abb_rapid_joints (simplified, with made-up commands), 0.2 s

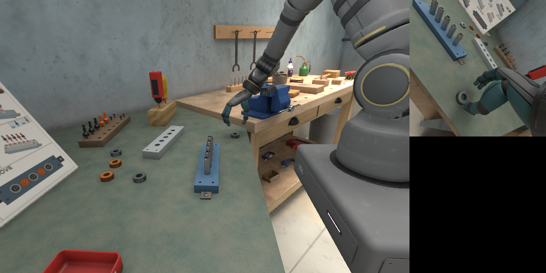R joints 57 30 -12 108 59 51 -120, 310 -330 918, 0 0 -100, 98 19 0, 43, tips 13 12 104, 20 67 105, 6 67 105. Torso joints 580. Base. Camera 348 378 1167, 10 -91 -39, -99 -9 -4
MoveAbsJ [57.0,29.8,-12.2,108.4,58.8,51.5,-120.5], v10, fine, tool0;
g_MoveTo 43.1;
Set_thumb [12.9,11.7,104.1];
Set_index [19.7,67.4,105.4];
Set_middle [5.6,67.4,105.0];
Set_torso [580.3];
Set_base [0.0,0.0,0.0];

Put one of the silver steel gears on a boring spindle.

MoveAbsJ [57.0,30.1,-12.0,108.5,59.0,51.2,-120.8], v10, fine, tool0;
g_MoveTo 42.7;
Set_thumb [13.0,13.0,104.1];
Set_index [19.7,67.6,105.4];
